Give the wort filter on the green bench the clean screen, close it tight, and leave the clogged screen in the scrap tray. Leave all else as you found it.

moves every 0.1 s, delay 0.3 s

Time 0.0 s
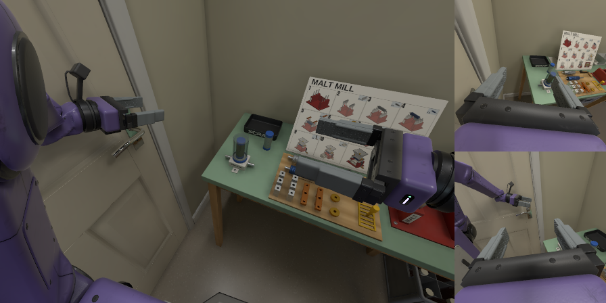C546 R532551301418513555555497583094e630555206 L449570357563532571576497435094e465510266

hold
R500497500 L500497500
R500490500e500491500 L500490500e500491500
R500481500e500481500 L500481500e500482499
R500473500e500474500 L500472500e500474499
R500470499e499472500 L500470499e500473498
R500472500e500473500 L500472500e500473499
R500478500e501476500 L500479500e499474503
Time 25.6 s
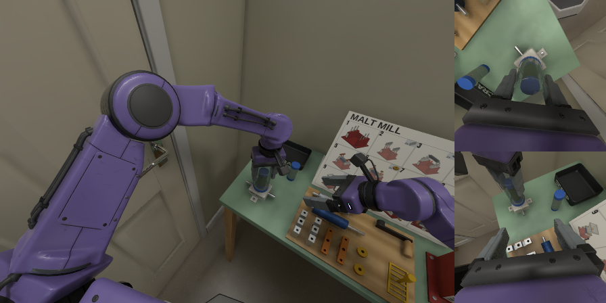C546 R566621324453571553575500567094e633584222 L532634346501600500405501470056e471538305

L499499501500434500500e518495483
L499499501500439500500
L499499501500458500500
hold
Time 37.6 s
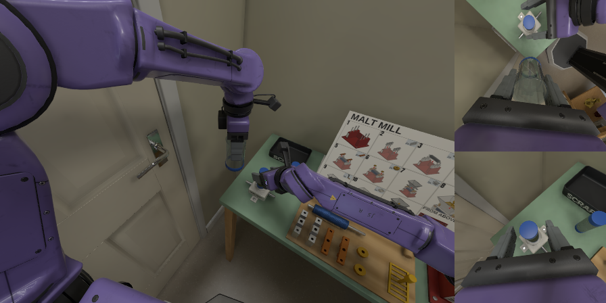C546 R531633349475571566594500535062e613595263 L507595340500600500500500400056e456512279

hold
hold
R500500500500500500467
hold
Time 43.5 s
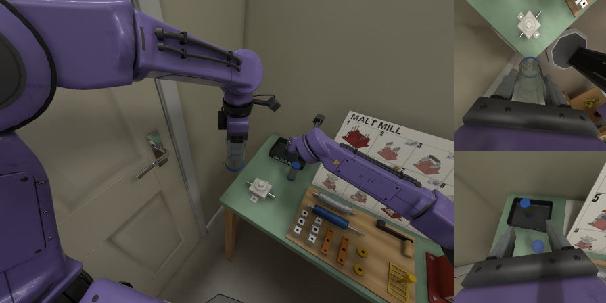C546 R565622366523570567595500468064e611585268 L507595340500600500500500400056e456512280

R497513486499507500500
R498508493
R499505496
hold
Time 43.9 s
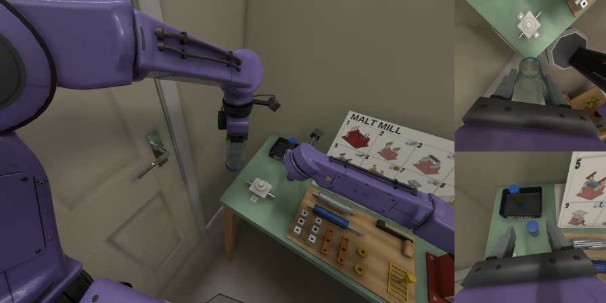C546 R563626356531571564590500456064e611585268 L506595340500600500500500400056e456512279

hold
hold
R502509505
R505518511
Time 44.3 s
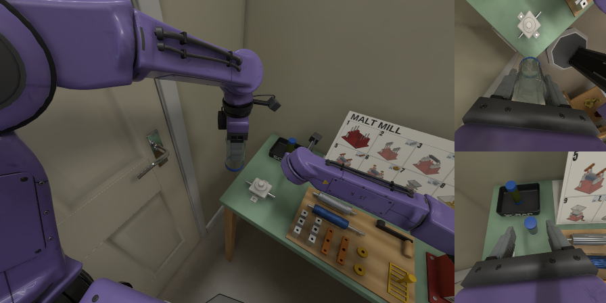C546 R563628356532571563589500455064e611585268 L506595340500600500500500400055e456512279

R508528516e494519502
R510531519
R509531518
R509528517
R506522513
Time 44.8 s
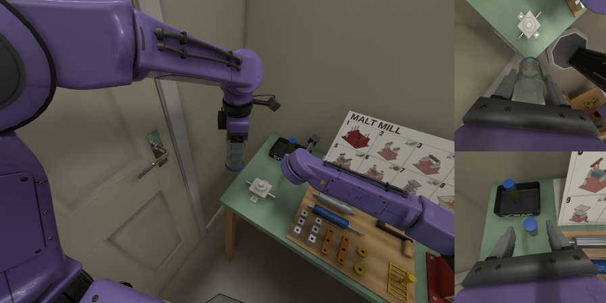C546 R564633359532571563589500455064e610588269 L507595340500600500500500400055e456512279

R505517510
R503510506
R502505503
hold
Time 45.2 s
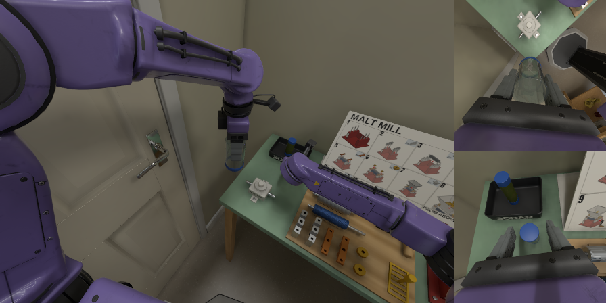C546 R568643365532571563589500455064e607594269 L506595340500600500500500400055e456512279

R500500500
hold
hold
R500500500500500500465
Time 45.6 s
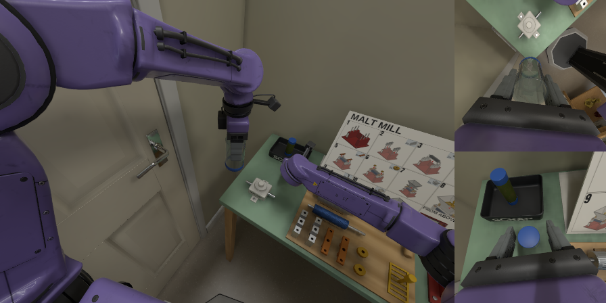C546 R568645366532571563589500455064e606595270 L506595340500600500500500400055e456512279

hold
hold
hold
hold
R500500500500500500492
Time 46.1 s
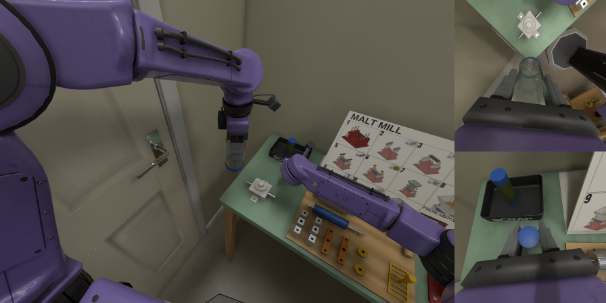C546 R568646366532571563589500455035e606595270 L506595340500600500500500400055e456512279

R498492500500498500500
R496478499500494500500
R490463497501488500500
R482454494500482500500
R473454490500478500500
R465457487500476500500
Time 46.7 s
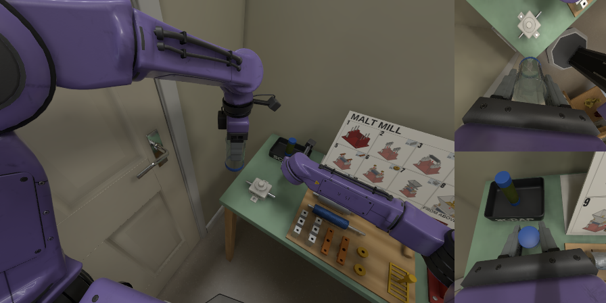C546 R567642366529571564591500459035e607594269 L506595339500600500500500400055e456512279

R458464484500475500500e508491494
R453472481500475500500
R450481479500475500500
R448492478500476500500
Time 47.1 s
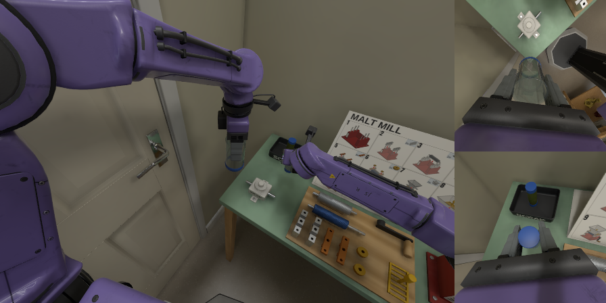C546 R558626363512570570599500483035e612587267 L506595340500600500500500400055e455512279

R451505478500476500500
R456519481499477501500
R467527485499481501500
R480528492500487501500
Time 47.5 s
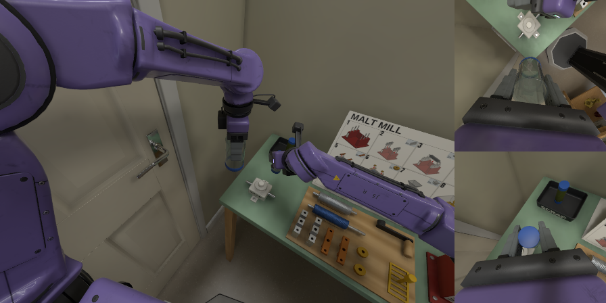C546 R541620355492570571599499512035e613586266 L506595340500600500500500400055e456512279

R491523496500492500500
R497514499
hold
hold
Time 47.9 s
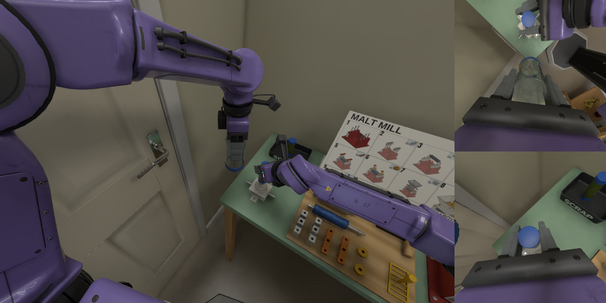C546 R530629351476571567594500534035e612591266 L506595340500600500500500400055e455512279

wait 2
R500502499
R500505499
R500507499
R500507500
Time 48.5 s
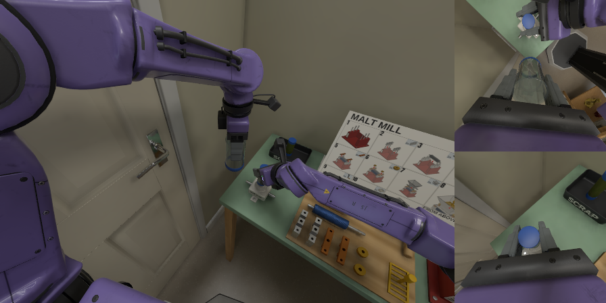C546 R530631351475571566594500535035e612592266 L506595340500600500500500400055e456512279

R500506500
R500506500
R500506500
R500505500
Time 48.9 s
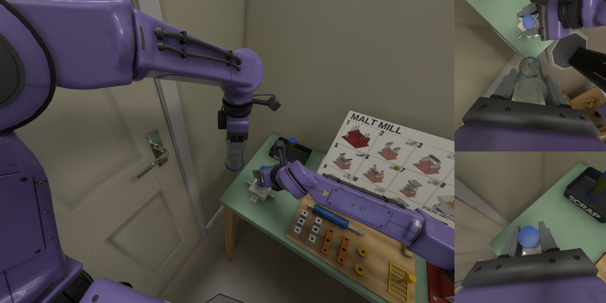C546 R530633350476571566594500535035e612593265 L506595340500600500500500400055e456512279

hold
hold
R500501500500500500531
hold
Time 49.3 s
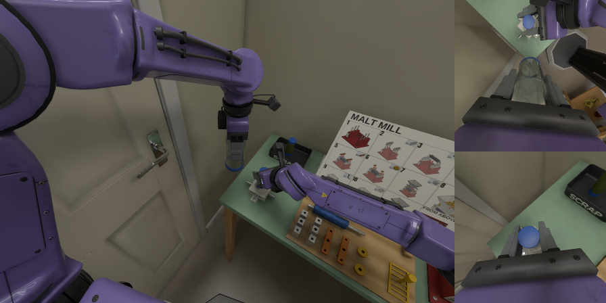C546 R530635350475571566594500535035e612594265 L506595340500600500500500400055e456512279

hold
hold
R500499499
R502492492e505499495
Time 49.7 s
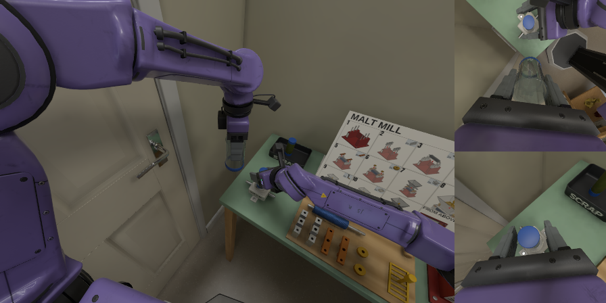C546 R530635351476571566594500535066e612594265 L506595340500600500500500400055e456512279

R506483484e512495489 L501500500
R515474474500498500500 L511502502
R524470467500496500500 L524505505
R536474465500492500500 L542509509
R545481467500488500500 L554514513
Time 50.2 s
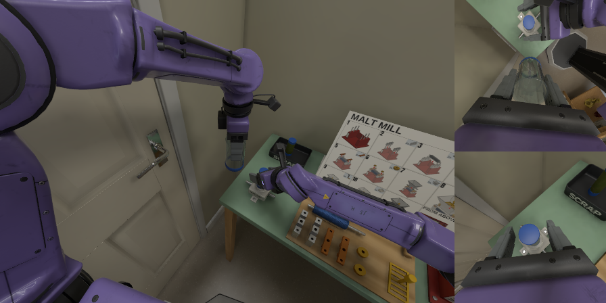C546 R531633348475571566594500535066e613594264 L507595339500600500500500400055e456512279

R551489470499485500500 L556523513
R552491473500483500500 L551534512
R548492475500484500500 L535546508e529529520
R544493477500485501500 L518554504e520525517
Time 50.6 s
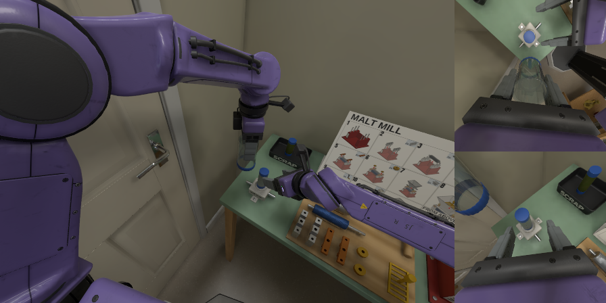C546 R541624337470571564591499542066e624588251 L518598342500600499500499400056e465516284

R537494481500488501500 L505555501e512519514
R531495484500490500500 L499551500e510517510
R521497489500493500500 L499543500e508515509
L499535500501500500500
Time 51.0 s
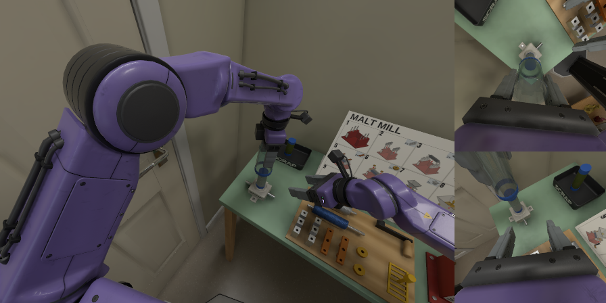C546 R560622327458570557580500560066e633583226 L532615346500600499500499400055e477529292

L499526500
L499518500
L499510500
L500504500
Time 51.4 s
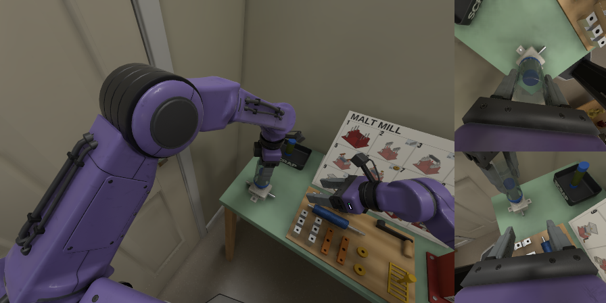C546 R567620323453570553575500566066e633582221 L532629346500600500500500400055e480533295

hold
hold
R500500501
hold
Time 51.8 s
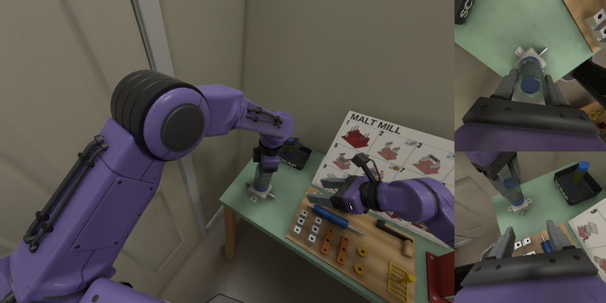C546 R567620324453570553575500566066e633582221 L532633346500600500500500400056e481534296

hold
R500500502
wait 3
L500500501
hold
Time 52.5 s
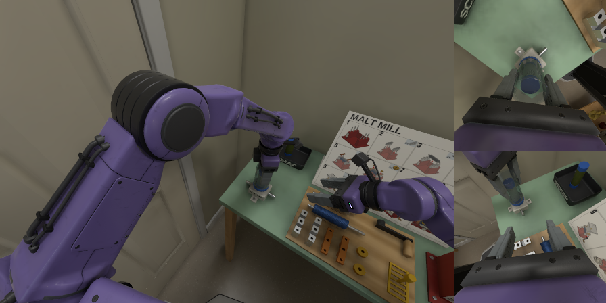C546 R567620324453570553575500566066e633582221 L532632346500600500500500400055e481534296

hold
hold
L500500500
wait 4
L499501501500522500505
L499502501500544500500
L499502501500561500500
L499502501499565500500e481506518
L499502501499566500500
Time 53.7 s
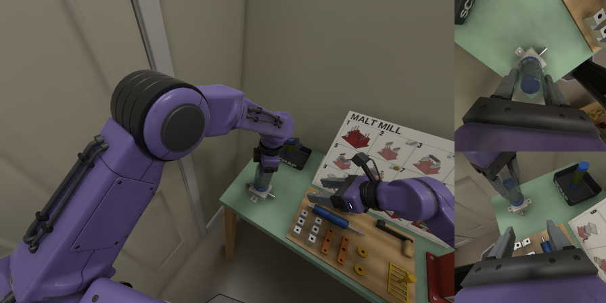C546 R567620324453570553575500566066e633582221 L532632346500600500496500400056e480534296

L499502501499566500500
L499502501499566500500e480512520
L500502501499566500500
L500502501498566500500
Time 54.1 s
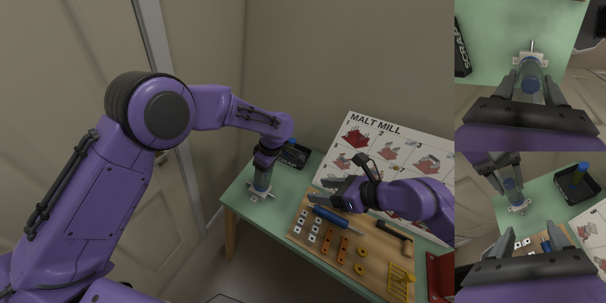C546 R567620324453570553575500566066e633582221 L532633346500600501429500430056e475536301

L500502501498566501500e483517518
L500502501499565501500
L500502501499565501500
L500502501499566501500e486519515
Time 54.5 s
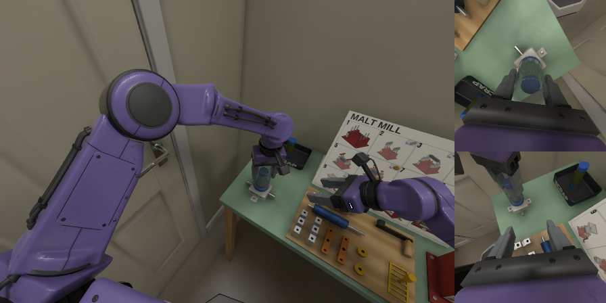C546 R567620324453570553575500566066e634582221 L532632346501600501401500512056e467540309

R501501500 L500503501499566501500
L500503501499566501500
L500503501500566501500e489521512
L500503501500566501500
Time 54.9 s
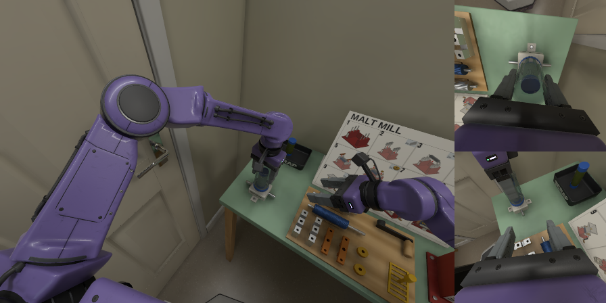C546 R567620324453570553575500566066e634582221 L532633346501600500430500572056e463544312

L500503501500566501500
R500500501 L500503500500566501500e492521509
L500503500500566501500
L500503500500566500500
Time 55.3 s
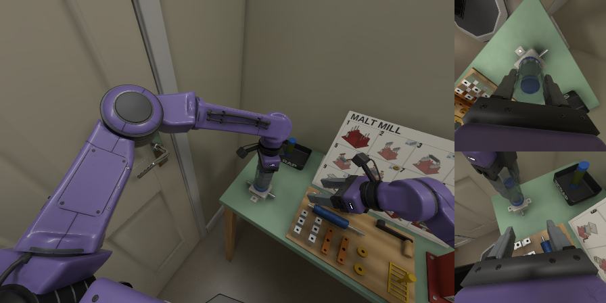C546 R567620324453570553575500566066e634582221 L532633346500600500512500599056e457552317

L500503500499566500500e494521507
L500503500499566500500
L500503500499565501500e495524506
L500503500500565501500
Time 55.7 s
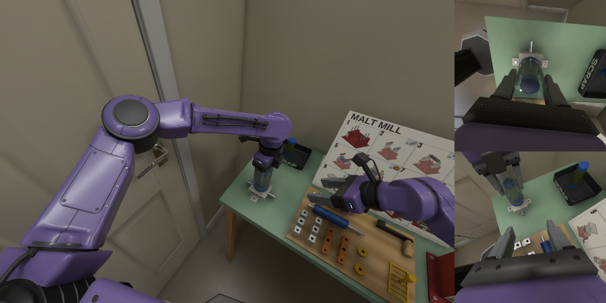C546 R567620324453570553575500566066e634582221 L532633346500600500579500561056e454559320

L500503500500566501500
L500503500500566501500e498519503
L500503500500566501500
L500503500500566501500e498520502
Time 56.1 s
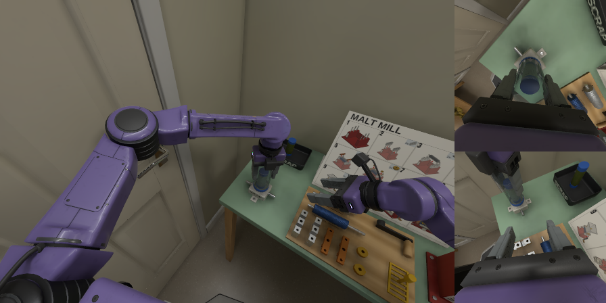C546 R567620324453570553575500566066e634582221 L532633346501600500599500488056e452566322

L500503500500566501500
L500503500500566501500e499519501
L500503500500562501500
L500503500500544501500
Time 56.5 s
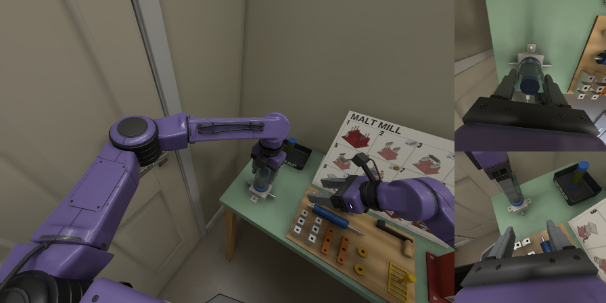C546 R567620324453570553575500566066e634582221 L532633346501600500561500421056e451572322

L500502500500523501500
hold
hold
hold
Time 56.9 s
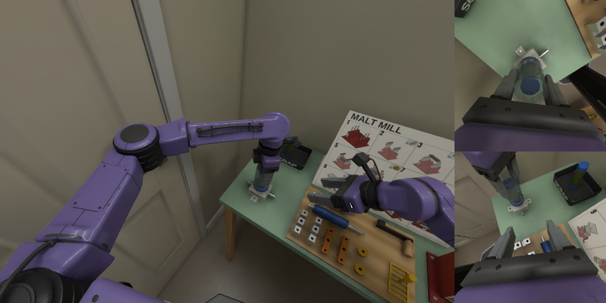C546 R567620324453570553575500566066e634582221 L532633346501600500503500400056e451575323

L500500500500500500500
hold
hold
hold
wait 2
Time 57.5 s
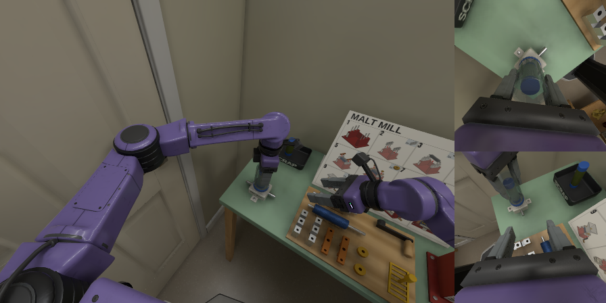C546 R567620324453570553575500566066e633582221 L532633346500600500496500400056e451576323

hold
hold
L500500500500500500512
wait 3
L500500500500495500500
L500501500500476500500
L500502500500455500500e503489500
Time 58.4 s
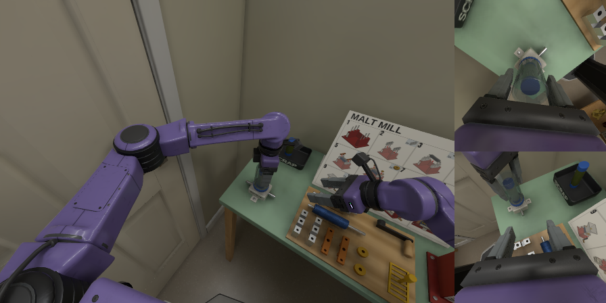C546 R567620324453570553575500566066e633582221 L532633346500600500497500400068e451576322

L500502500500440500500
L500501500500435500500e503485499
L499500500501435500500
L499500500500435500500
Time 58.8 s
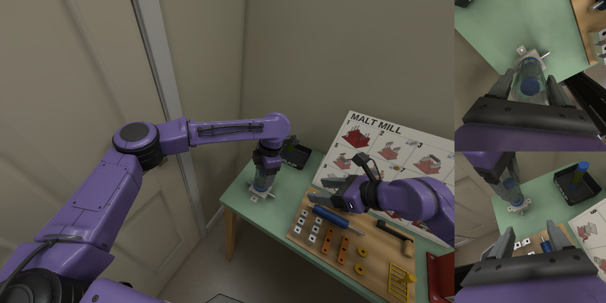C546 R567621324453570553575500566066e633582221 L532634346500600500538500407068e452573322

L500499500500435500500e504482497
L500500500500434500500
L500500500500434500500e505483496
L499500500500435500500
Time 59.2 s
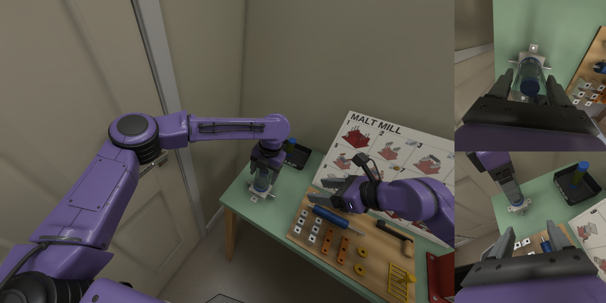C546 R567620324453570553575500566066e633582221 L532634346500600500588500453068e452568322

L499499500500435500500e506482495
L500499500500435501500
L500499500500435501500e509484494
L500500500500435500500
